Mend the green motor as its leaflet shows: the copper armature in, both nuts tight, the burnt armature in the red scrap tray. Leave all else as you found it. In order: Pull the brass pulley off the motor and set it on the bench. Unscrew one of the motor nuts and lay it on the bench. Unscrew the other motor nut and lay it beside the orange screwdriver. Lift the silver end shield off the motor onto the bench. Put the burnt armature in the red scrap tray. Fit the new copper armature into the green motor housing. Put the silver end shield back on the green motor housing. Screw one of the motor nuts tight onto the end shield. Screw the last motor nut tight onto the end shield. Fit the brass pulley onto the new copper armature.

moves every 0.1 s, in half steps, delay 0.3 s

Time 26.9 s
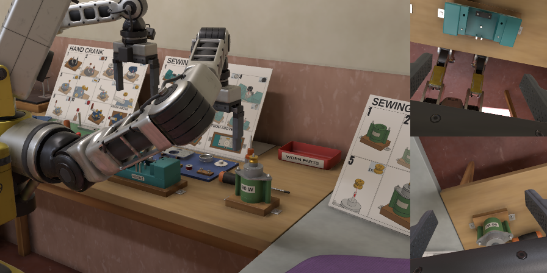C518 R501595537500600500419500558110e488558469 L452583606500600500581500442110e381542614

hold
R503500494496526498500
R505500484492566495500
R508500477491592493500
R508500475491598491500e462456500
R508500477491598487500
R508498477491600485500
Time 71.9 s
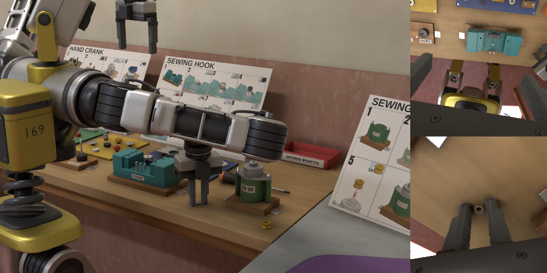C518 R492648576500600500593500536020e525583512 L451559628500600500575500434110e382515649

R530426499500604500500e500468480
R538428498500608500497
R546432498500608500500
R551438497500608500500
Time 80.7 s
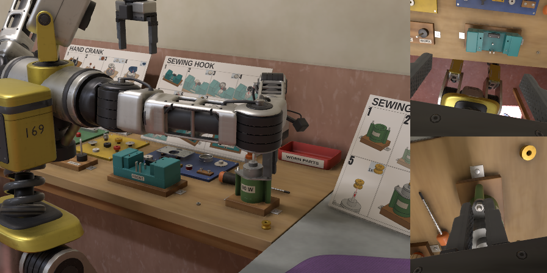C518 R535625568500600500441500419015e521573497 L451559628500600500575500434110e382515649

hold
R500504500500504500485
hold
hold
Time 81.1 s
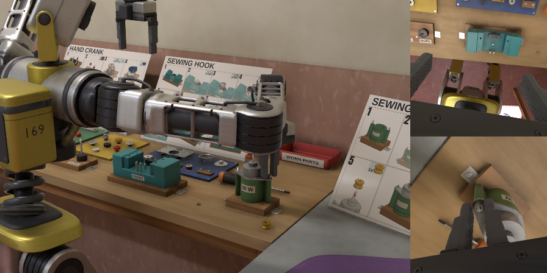C518 R535626568501600500408500460015e521573497 L451559628500600500575500434110e382515649

hold
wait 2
R500502500500452500500
R500502500500404500500
R500502500500384500500
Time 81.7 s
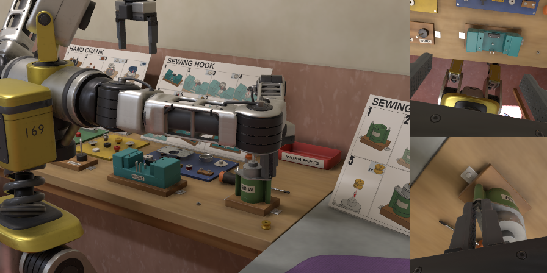C518 R535626568501600500408500460009e521573497 L451559628500600500575500434110e382515649

R500502500500382500500e500494496
R500502500500380500500
R500502500500380500500
R500502500500380500500
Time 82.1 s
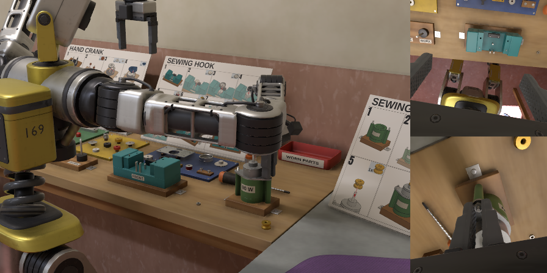C518 R535626568500600500443500418009e521574497 L451559628500600500575500434110e382515649

R502502500500380500500
R502502500500382500500
R500502500500382500500
R500502500500382498500
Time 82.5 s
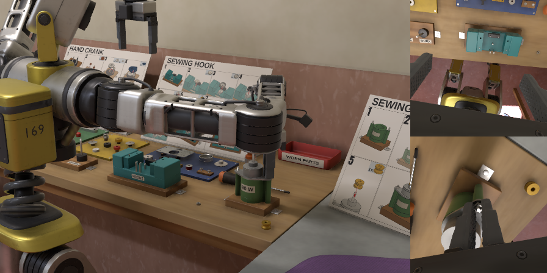C518 R535626568500600500526500404009e521573497 L451559628500600500575500434110e382515649

R500502502500380500500e502494500
R500502502500380500500
R500502502500380500500
R500502502500382500500
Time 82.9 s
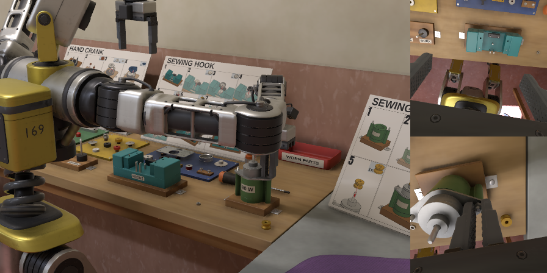C518 R535626568500600500591500458009e521573497 L451559628500600500575500434110e382515649

R500502502500382500500
R500502502500380500500
R500502500500380500500
R500502500500380500500
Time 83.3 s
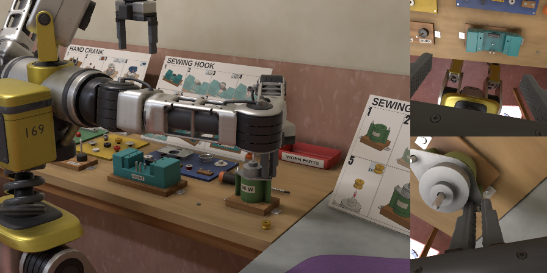C518 R535626568500600500590500543009e521573497 L451559628500600500575500434110e382515649

R500502500500382500500
R500502500500382500500e502494500
R500502500500382500500
R500502500500380500500
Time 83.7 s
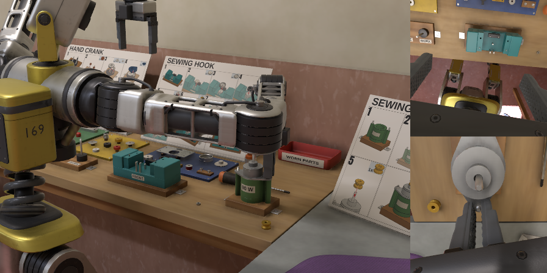C518 R535626568500600500525500597009e521573497 L451559628500600500575500434110e382515649

R500502500500388500510
R500502500498430500506
R500500500500478500500
R500494500500522500500
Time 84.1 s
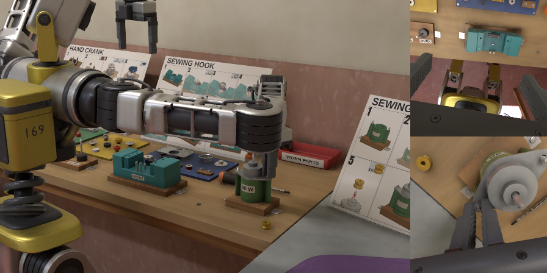C518 R535626568500600500442500582009e521573497 L451559628500600500575500434110e382515649

R500490498500554500500
R502492500500586500500
R502496498500610500500
R502498500500620500500
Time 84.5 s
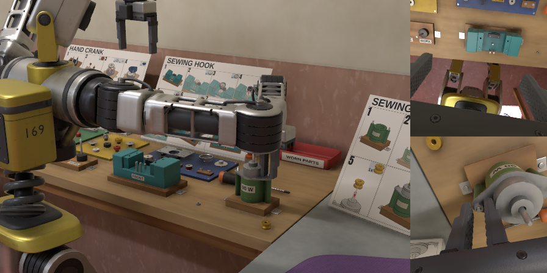C518 R535626568500600500424500565015e521573497 L451559628500600500575500434110e382515649

R502498500500622500500e500496496
R500500500500622500500
R500500500500622500500
R500502500500620500500
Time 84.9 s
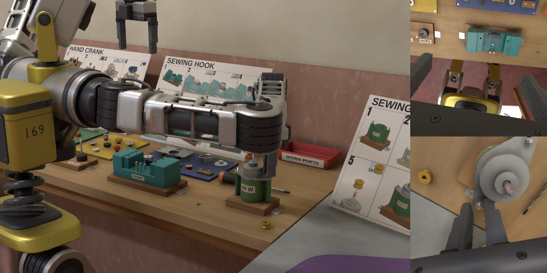C518 R535624568500600500488500599015e521573497 L451559628500600500575500434110e382515649

R500500500500620500500
R500500500502622500500
R500500500502622500500e500494496
R500500500500622500500
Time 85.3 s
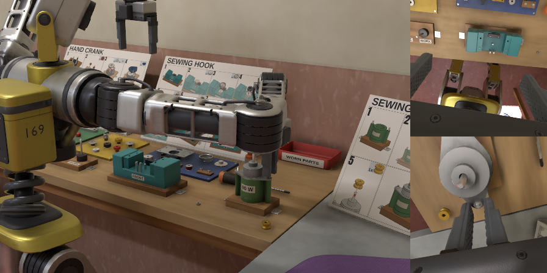C518 R535625568500600500570500572015e521573497 L451559628500600500575500434110e382515649

R500498500500620500500
R500500500500620500500
R500500500500622500500
R500500500500622500500
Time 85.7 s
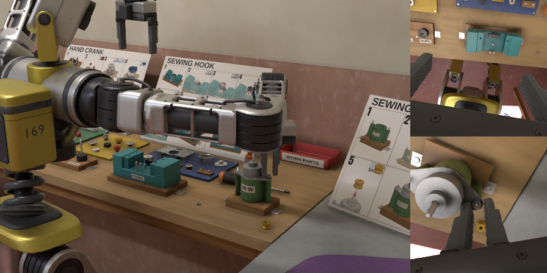C518 R535624568500600500600500491015e521572497 L451559628500600500575500434110e382515649

R500500500500622500500
R500500500500622500500
R500500500500622500500e500496498
R500500500500620500500
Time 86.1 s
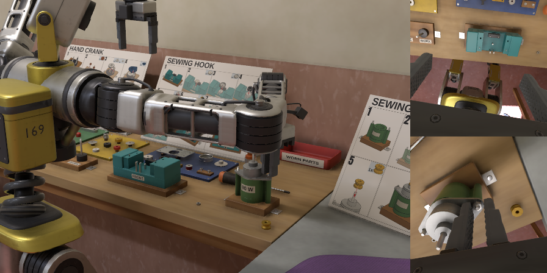C518 R535624568500600500556500417015e521573497 L451559628500600500575500434110e382515649

R500500500500620500500
R498502502500622500500
R498504502500616500500
R498506502502582500500
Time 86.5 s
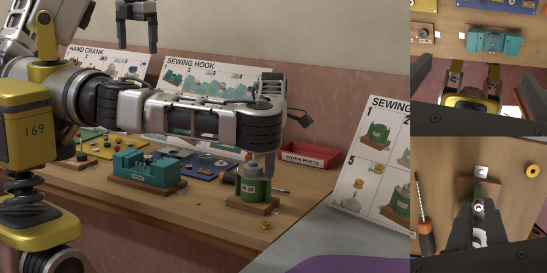C518 R535624568500600500470500404015e521572497 L451559628500600500575500434110e382515649

R498508500502546500500
R500506500
R500504500500504500485
hold
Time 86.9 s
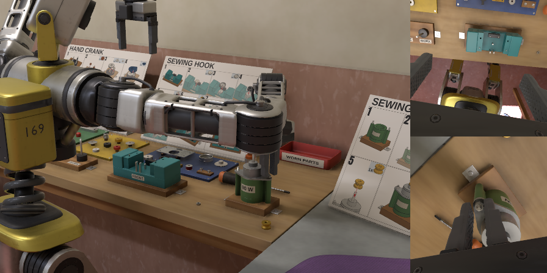C518 R535625568501600500412501453015e521573497 L451559628500600500575500434110e382515649

hold
hold
hold
hold
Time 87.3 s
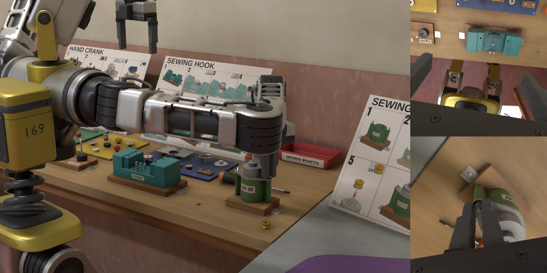C518 R535626568501600500408501460010e521573497 L451559628500600500575500434110e382515649

R500500500498452500500
R500500500498404500500e502494500
R500500500500384500500
R500500500500382500500
R500500500500380500500
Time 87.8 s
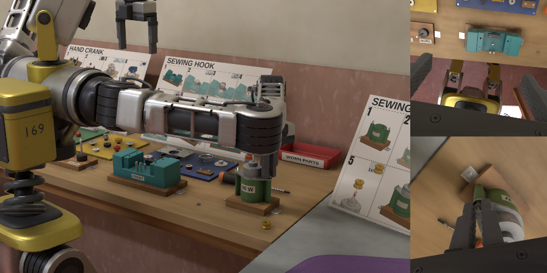C518 R535626568501600500414501449009e521573497 L451559628500600500575500434110e382515649

R500500500500380500500
R500500500500382500500
R500500500500382500500
R500500500500382500500
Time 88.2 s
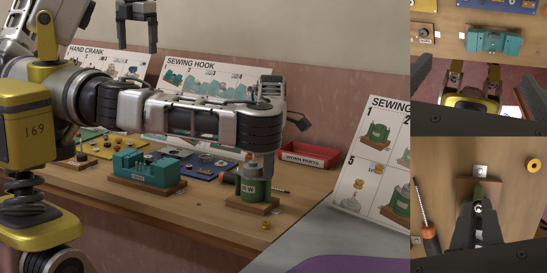C518 R535626568500600500483500401009e521573497 L451559628500600500575500434110e382515649

R500500500500380500500e502494500
R500500500500380500500
R500500500500382500500
R500500500500382500500
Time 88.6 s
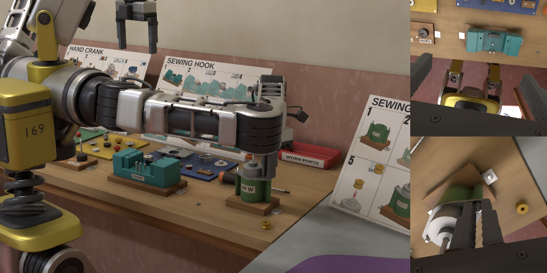C518 R535626568500600500565500424009e521573497 L451559628500600500575500434110e382515649

R500500500500382500500
R500500502500380500500
R500500502500380500500
R500500500500382500500
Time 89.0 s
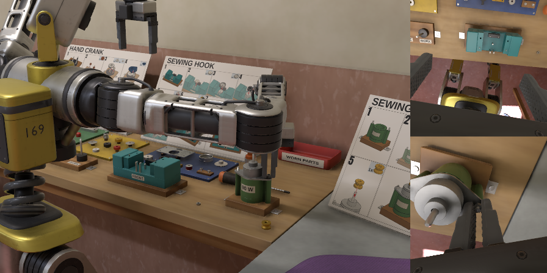C518 R535626568500600500600500500009e521573497 L451559628500600500575500434110e382515649

R500500500500382500500e500496496
R500500500500382500500
R500500500500380500500
R500500500500380500500
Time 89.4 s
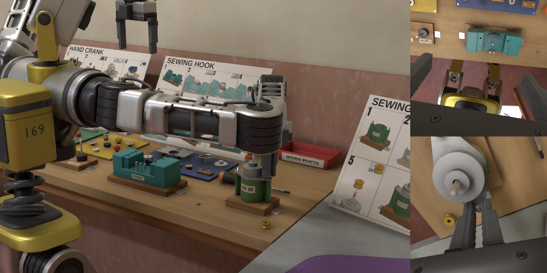C518 R535626568500600500564500577009e521573497 L451559628500600500575500434110e382515649

R500500500500382500500
R500500500500382500500
R500500500500388500510e502494500
R500500500500430500506
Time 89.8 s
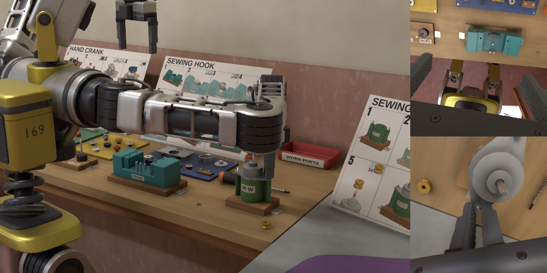C518 R535626568500600500482500598009e521573497 L451559628500600500575500434110e382515649

R498500500500478500500
R500496500500522500500
R502490498500554500500
R502492498500586500500
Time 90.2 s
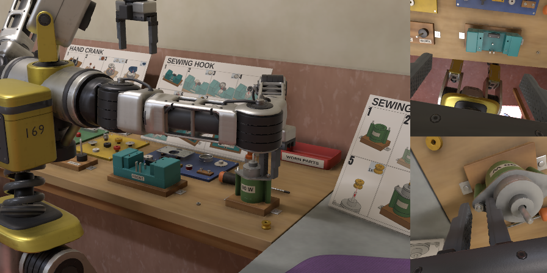C518 R535626568500600500421500561015e521572497 L451559628500600500575500434110e382515649

R502496498500610500500
R502498500500620500500
R500498500500622500500
R500500500500620500500
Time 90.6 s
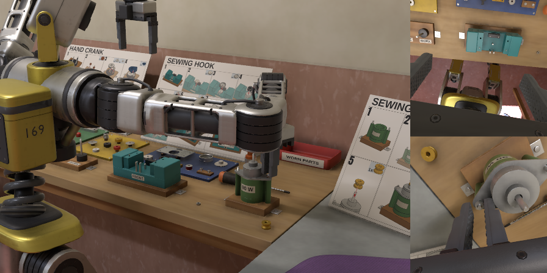C518 R535624568500600500447500585015e521572497 L451559628500600500575500434110e382515649

R500500500500620500500
R500500500500622500500e502494500
R500500500500622500500
R500500500502622500500
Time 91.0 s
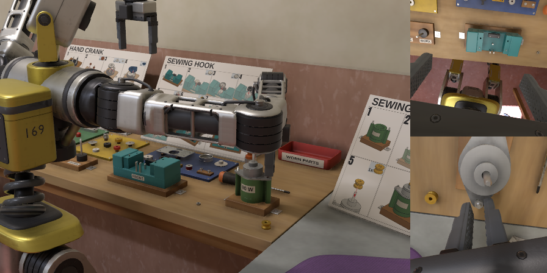C518 R535624568500600500532500595015e521573497 L451559628500600500575500434110e382515649

R500502500502622500500
R500500500500622500500
R500500500500620500500
R500500500500620500500
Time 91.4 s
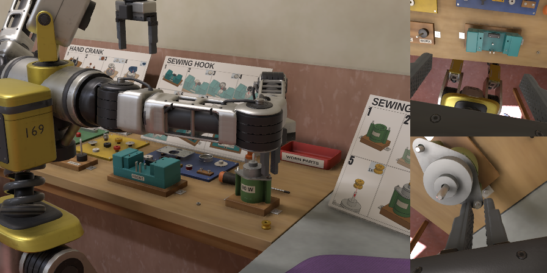C518 R535624568500600500594500535015e521572497 L451559628500600500575500434110e382515649

R500500500500622500500
R500500500500622500500e502494500
R500500500500622500500
R500500500500622500500
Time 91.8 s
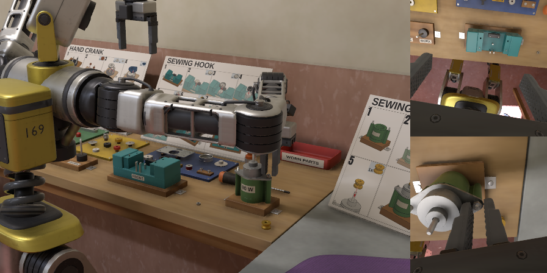C518 R535624568500600500586500449015e521573497 L451559628500600500575500434110e382515649

R500500500500622500500
R500500500500620500500
R500500500500620500500
R498500502500622500500
